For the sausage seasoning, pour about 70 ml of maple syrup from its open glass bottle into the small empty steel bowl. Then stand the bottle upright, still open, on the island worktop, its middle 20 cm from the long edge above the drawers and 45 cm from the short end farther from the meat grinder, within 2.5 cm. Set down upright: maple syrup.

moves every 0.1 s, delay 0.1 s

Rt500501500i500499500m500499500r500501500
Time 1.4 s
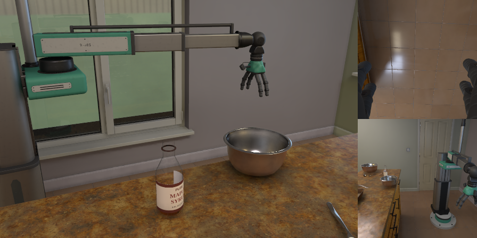C520 R594601627500600500457500590126t518426647i518574647m482574647r482426647e569540623

R498500497500501498500t500509500i500491500m500491500r500509500
R495500491501501496500t500512500i500488500m500488500r500512500
R489499481502502492500t500511500i500489500m500489500r500511500
R485498472502504488500t500508499i500490499m500490499r500510499
R481496465502506485500t500506500i500489500m500489500r500511500
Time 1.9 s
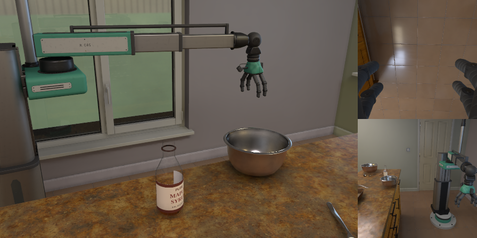C520 R591601622509600502459502591107t518439647i518561647m482561647r482439647e563540619

R478493462502506483500t500505500i500489500m500489500r500511500
R477491459502507483500t500506500i500495500m500495500r500505500
R476489457502507483500t500507500i500496500m500496500r500504500
R477487456501508483500i500500499m500500499r500500499
R476485455501508483500t500505501i500484500m500484500r500516500
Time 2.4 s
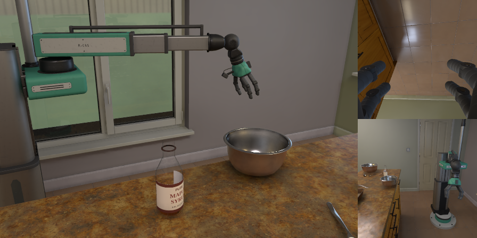C520 R580596600540592502473509596086t518448647i518550647m482550647r482450647e533540599

R476484455501508484500t500501500i500498500m500498500r500502500
R476483455500508485500t500504500i500492500m500492500r500508500
R476482456500508485500t500501500i500505500m500505500r500494500
R476482456500508486500t500501500i500504500m500504500r500496500
R477482456499508487500
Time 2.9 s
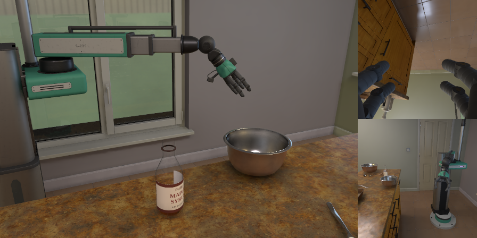C520 R567587575565576495491513599076t518452647i518544647m482544647r482456647e505540581

R477482456499508487500
R477482456499509488500
R477482456499509489500
R477483455499509489500
R477483455499509490500
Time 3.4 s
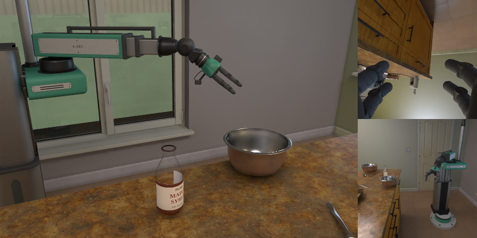C520 R554576550579559483510515598079t518452647i518547647m482547647r482453647e483540567

R477484455499509491500
R477485455499509492500
R477486454499509492500
R478487454499509493500
R478488454498509494500
